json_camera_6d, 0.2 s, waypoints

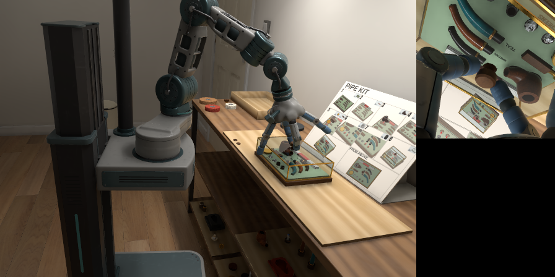R 279 15 1022, 30 88 37, -6 -37 93, 24, tips 0 -22 157, 114 0 147, 0 22 157, -114 0 147. Base. Camera 474, 6 -93 -37
{"arm": {"position": [0.279, 0.015, 1.022], "rotation": [-0.951, 0.304, 0.056, -0.063, -0.369, 0.927], "gripper": 0.024, "thumb": [0.000, -0.022, 0.157], "index": [0.114, 0.000, 0.147], "middle": [0.000, 0.022, 0.157], "ring": [-0.114, 0.000, 0.147]}, "base": [0.000, 0.000, 0.000]}

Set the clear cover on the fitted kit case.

{"arm": {"position": [0.279, 0.015, 1.022], "rotation": [-0.951, 0.304, 0.056, -0.063, -0.369, 0.927], "gripper": 0.025, "thumb": [0.000, -0.022, 0.157], "index": [0.123, 0.000, 0.139], "middle": [0.000, 0.022, 0.157], "ring": [-0.123, 0.000, 0.139]}, "base": [0.000, 0.000, 0.000]}
